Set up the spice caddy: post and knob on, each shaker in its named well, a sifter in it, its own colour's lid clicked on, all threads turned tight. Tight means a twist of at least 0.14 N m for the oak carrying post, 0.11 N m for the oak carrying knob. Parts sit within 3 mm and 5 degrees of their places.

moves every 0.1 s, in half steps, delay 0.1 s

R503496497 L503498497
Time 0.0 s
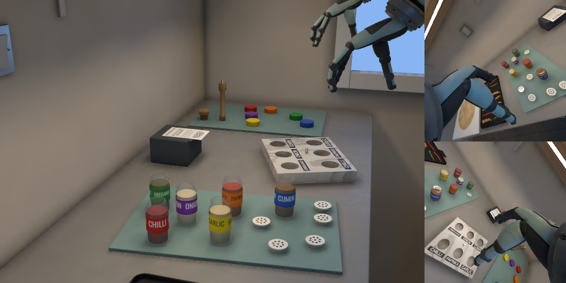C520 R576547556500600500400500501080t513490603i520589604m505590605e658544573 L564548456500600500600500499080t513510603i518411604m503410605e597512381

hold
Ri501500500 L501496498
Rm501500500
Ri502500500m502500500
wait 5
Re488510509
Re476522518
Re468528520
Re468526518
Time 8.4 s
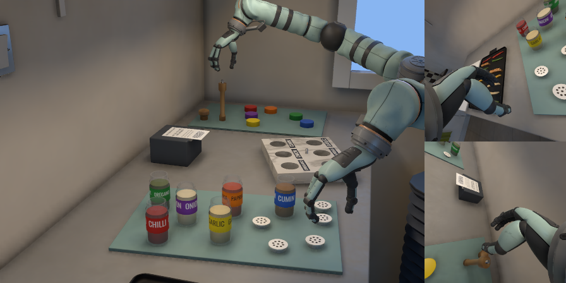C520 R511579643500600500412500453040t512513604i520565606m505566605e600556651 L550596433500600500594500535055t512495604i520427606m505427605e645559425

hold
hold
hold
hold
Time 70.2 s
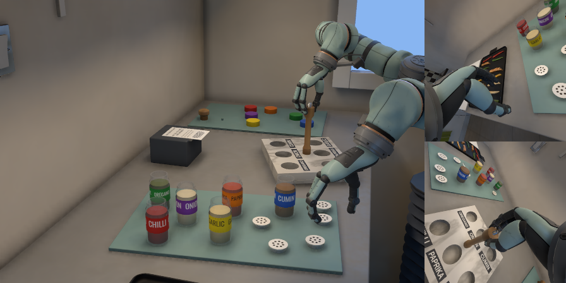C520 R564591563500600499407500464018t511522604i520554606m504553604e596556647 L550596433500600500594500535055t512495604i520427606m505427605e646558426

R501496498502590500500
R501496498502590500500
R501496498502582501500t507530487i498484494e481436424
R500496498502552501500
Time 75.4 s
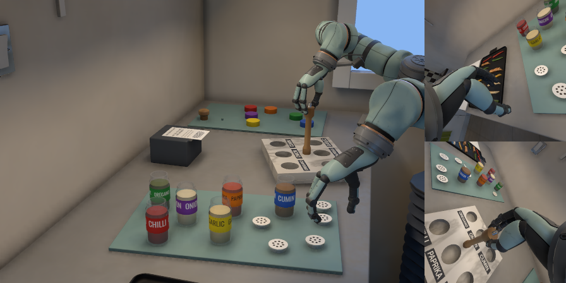C520 R564591563500600500408500460017t508523604i521553605m505552604e596555647 L550596433500600500594500535055t512495604i520427606m505427605e646558426

R503496495500566500500
R502496493500540500500
R502494493502514500500t516521493m500496499
R504494493502504500500t517520494m500497499
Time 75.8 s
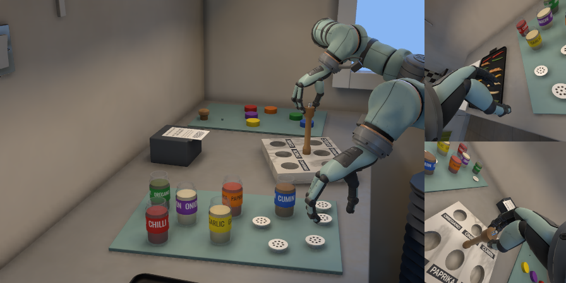C520 R564591564499600499400499495015t505524604i521553605m505551603e591552640 L550596433500600500594500535055t512495604i520427606m505427605e646558426

Rt516518494i497489496m500498499
Rt516517495m500499499
R503496495500500500500t515516496m500499500
hold
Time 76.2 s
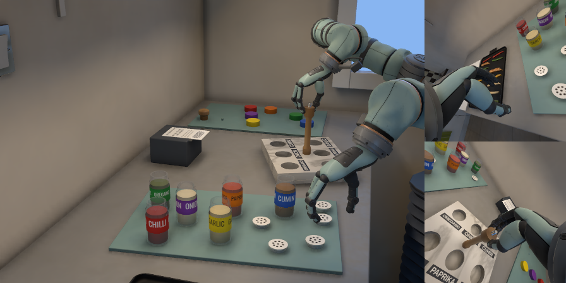C520 R564591564499600499400499496015t505524604i521553605m505551603e590552639 L550596433500600500594500535055t512495604i520427606m505427605e646558426

hold
hold
R504496493501502498500t513514496i498491497
R504496491t506506499i499496499m500499500
Rt500499500i500501500m500501500
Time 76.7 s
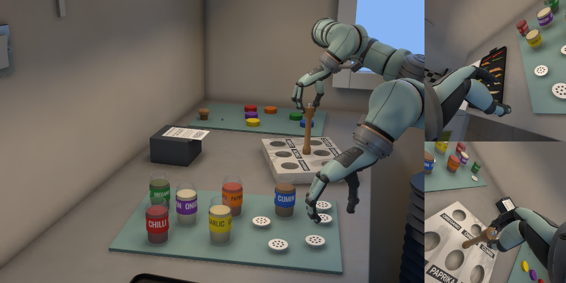C520 R564591564499600499400499496015t506523604i521553605m505551604e590552640 L550596433500600500594500535055t512495604i520427606m505427605e646558426

R504492491
R504476493t502498500i500502500m500502500
R503460497502502500500t502499500i500503500m500502500
R504454499502504500500t502497500i500505500m500504500
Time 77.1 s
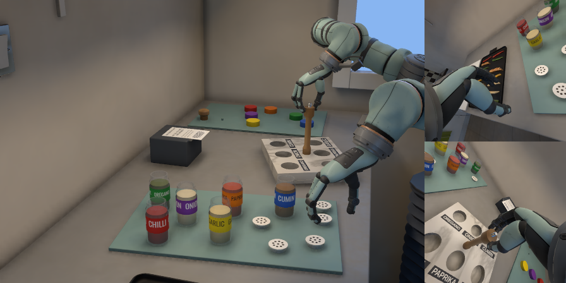C520 R564589563499600500400499497021t504520604i521554605m505553605e590551639 L550596432500600500594500535055t512495604i520427606m505427605e646558426

R500454502500506500500t504493500i500510500m500511500
R489454513500512500500t505488501i500514500m500516501
R471460526500518500500t505490501i499512500
R448474540500520500500t504493500
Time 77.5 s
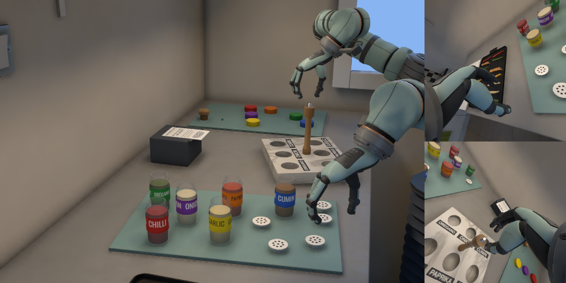C520 R563581563499600500400499501031t507516604i521561606m505560605e591547637 L550596432500600500594500535055t512495604i520427606m505427605e646558426

R429488555500520500500t503497500m500503500
R421502563500516500500
R420512566500512502500t501500500
R420520567500510502500
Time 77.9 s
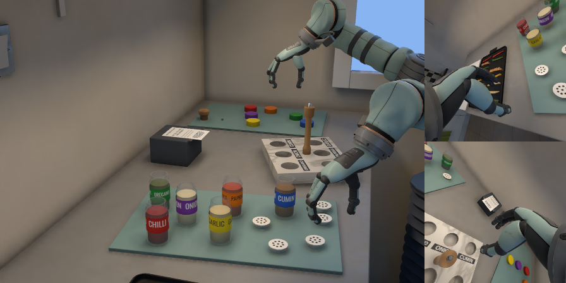C520 R548577574500600500401501517050t512508605i520571605m505570605e593549641 L550596432500600500594500535055t512495604i520427606m505427605e646558426

R422522567500508502500
R425524570500506502500
R428526574500504502500
R433528577500504502500
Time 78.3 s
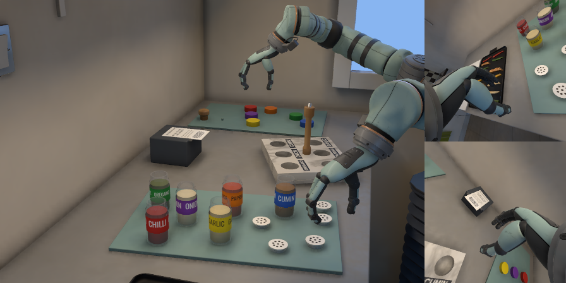C520 R530582589501600499403501523050t513508605i520571605m505570605e594554645 L550596433500600500594500535055t512495604i520427606m505427605e646558426

R437530580
R442532583
R449532585
R454534588502498501500
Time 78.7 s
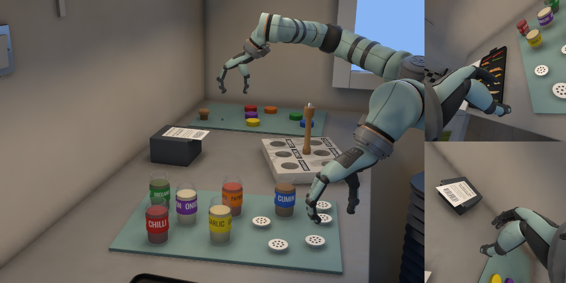C520 R516589607501600499403501525050t513508605i520571605m505570605e596558648 L550596433500600500594500535055t512495604i520427606m505427605e646558426

R459536591502496501500
R461536592500496502500
R463536592500496502500
R466534593500494502500
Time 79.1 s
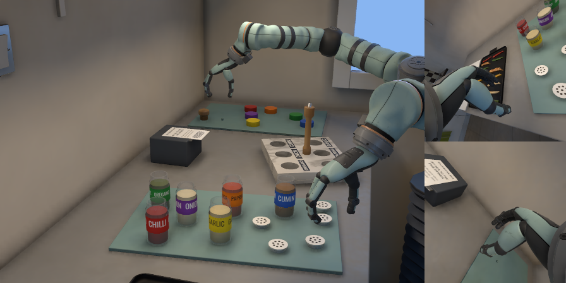C520 R506597626501600500403501523050t513508605i520571605m505570605e597561650 L550596433500600500594500535055t512495604i520427606m505427605e646558426

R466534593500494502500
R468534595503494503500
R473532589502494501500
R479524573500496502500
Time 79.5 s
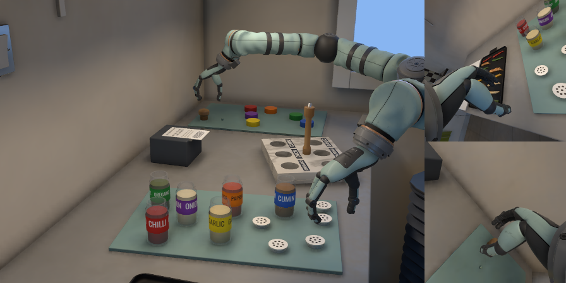C520 R497605647500600500402500519050t513508605i520571605m505570605e594566649 L550596433500600500594500535055t512495604i520427606m505427605e646558426

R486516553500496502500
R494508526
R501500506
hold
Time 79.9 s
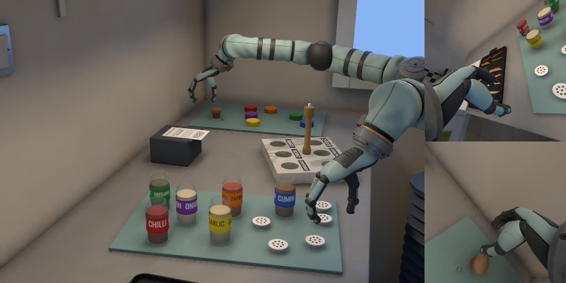C520 R494610659500600499401500516050t513508605i520571605m505570605e589571645 L550596433500600500594500535055t512495604i520427606m505427605e646558426

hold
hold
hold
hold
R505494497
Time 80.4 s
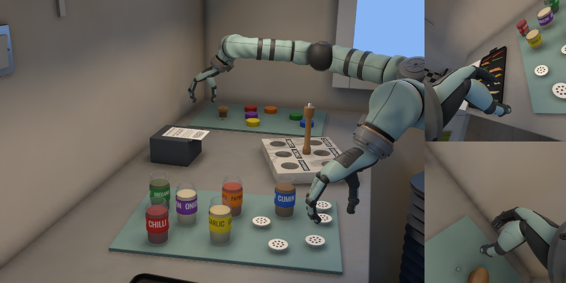C520 R494610659500600500401500516050t513508605i520571605m505570605e589571645 L550596433500600500594500535055t512495604i520427606m505427605e646558426

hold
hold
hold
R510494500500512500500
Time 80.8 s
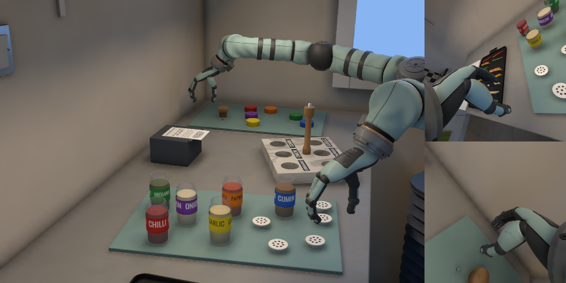C520 R494610659500600500401500516050t513508605i520571605m505570605e590571645 L550596433500600500594500535055t512495604i520427606m505427605e646558426

R516494500500528500500e515482511
R524492504500540500500
R529492507500550500500
R529492509500556500500
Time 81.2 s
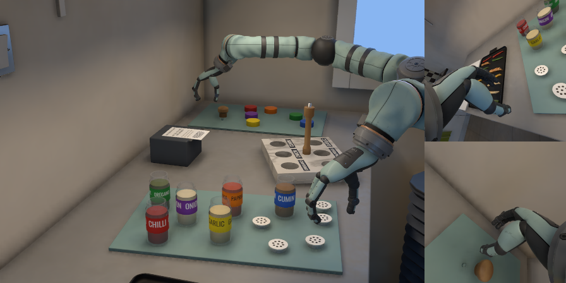C520 R497609660500600500408500539050t513508605i520571605m505570605e593567648 L550596433500600500594500535055t512495604i520427606m505427605e646558426

R528492514500560500500
R529494517500560500500
R532496519500558500500
R538504519502556500500
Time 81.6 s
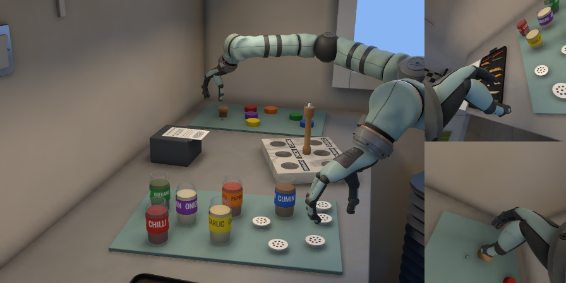C520 R503609664500600500433500575050t513508605i520571605m505570605e595565649 L550596433500600500594500535055t512495604i520427606m505427605e646558426

R539510517502550500500
R534510512500538500500
R525508508500526500500
R513504503500512500500
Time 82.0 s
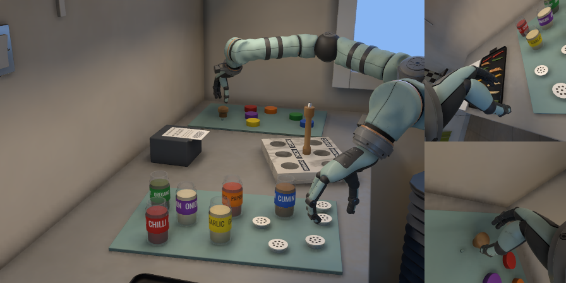C520 R510611667500600500462499592050t513508605i520571605m505570605e595565650 L550596433500600500594500535055t512495604i520427606m505427605e646558426

R506498499
hold
hold
R502506500
R501518498
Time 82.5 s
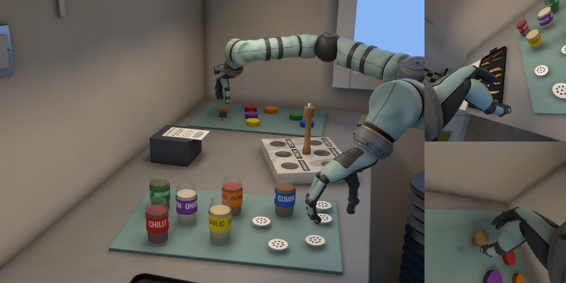C520 R511612668500600500464500593050t513508605i520571605m505570605e595565650 L550596433500600500594500535055t512495604i520427606m505427605e646558426

R501526498
R502530500
R504526499
R504518499
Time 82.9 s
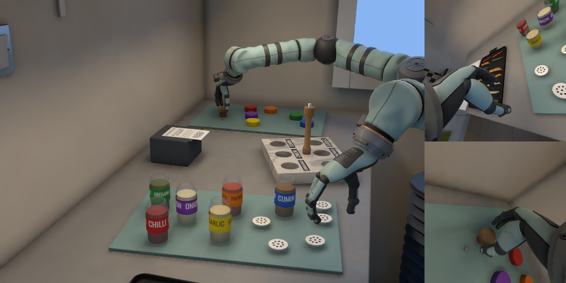C520 R510619668500600500464500593050t513508605i520571605m505570605e595567650 L550596433500600500594500535055t512495604i520427606m505427605e646558426

R504508499
hold
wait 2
Rt500506500i500495500m500494500
Rt500511500i500489500m500489500
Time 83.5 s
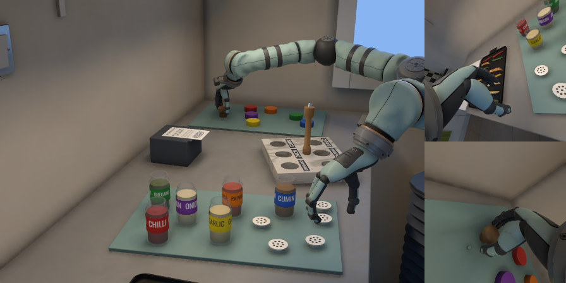C520 R511621668500600500464500593050t513508605i520571605m505570605e595568650 L550596433500600500594500535055t512495604i520427606m505427605e646558426

Rt500512500i500488500m500488500
Rt500502500i500499500m500499500
Rt501508498i500497499m500497498
Rt501516496i499494498m500494497
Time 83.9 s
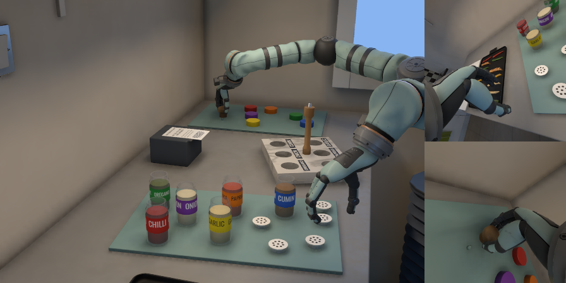C520 R511621668500600500464500593033t513516605i520562606m505561606e595568650 L550596433500600500594500535055t512495604i520427606m505427605e646558426

Rt502520495i499490498m500490497
hold
Rt501519495i499489498m500489497
hold
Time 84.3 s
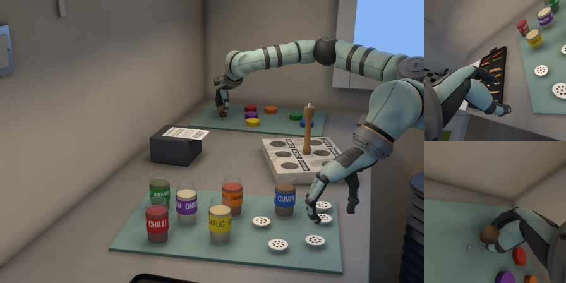C520 R511621668500600500464500593030t513518604i520562605m505561605e595568650 L550596433500600500594500535055t512495604i520427606m505427605e646558426

R504486499i499490498
R504472499500498500500
R501460489500490500500
R499454478500478500500
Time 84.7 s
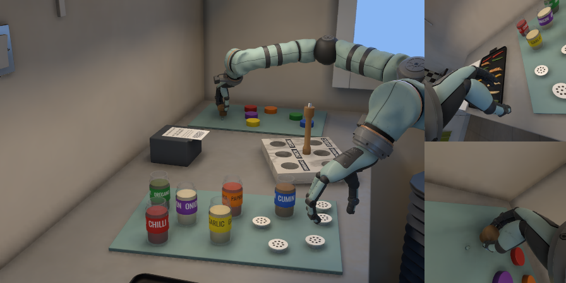C520 R511619668500600500464500593030t513518604i520561605m506561605e595567650 L550596433500600500594500535055t512495604i520427606m505427605e646558426

R493450456500464500500
R487450433500456500500
R483452416500452500500
R481460408500452500500
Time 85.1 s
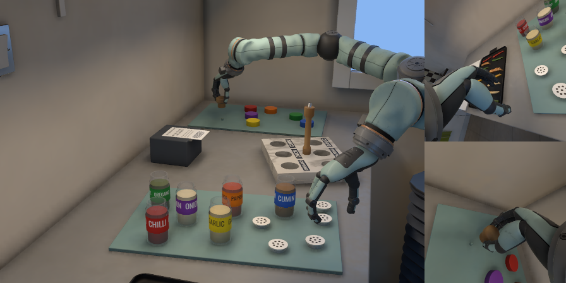C520 R509611661500600501446500584030t513518604i520561605m506561605e597563651 L550596433500600500594500535055t512495604i520427606m505427605e646558426

R482464403498452500500e486494485
R484466403498452500500e485492483
R490468403500452500500
R496470402500452500500
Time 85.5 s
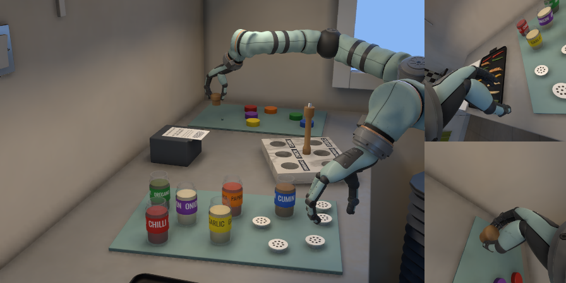C520 R504602638500600500417500555030t513518604i520561605m506561605e596562649 L550596433500600500594500535055t512495604i520427606m505427605e646558426

R504472400498448500500
R510472401498446500500
R521474402500444500500
R530474406500442500500
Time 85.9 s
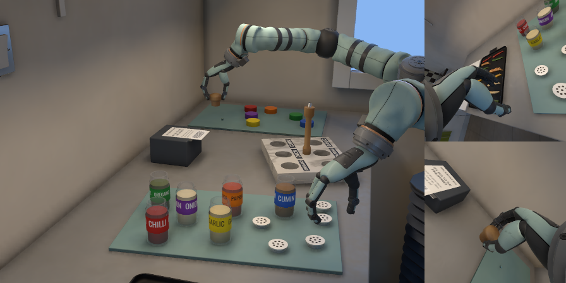C520 R504596616500600501402500519030t513518604i520561605m506561605e593561647 L550596433500600500594500535055t512495604i520427606m505427605e646558426

R537476408498440499500
R539476408498440499500
R538476412498442500500
R533478419498446500500
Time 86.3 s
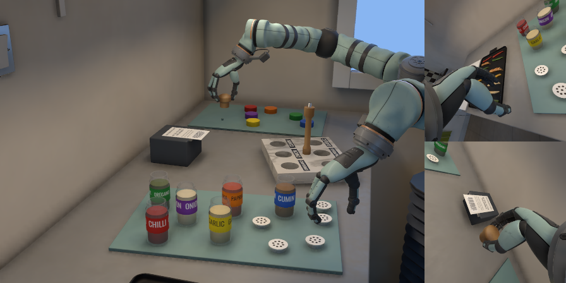C520 R511591595500600501403500474030t513518604i520561605m506561605e592561646 L550596433500600500594500535055t512495604i520427606m505427605e646558426

R527482435500458498500
R522486455500470498500
R514490474498482499500
Rt502520495m499491498e496498491
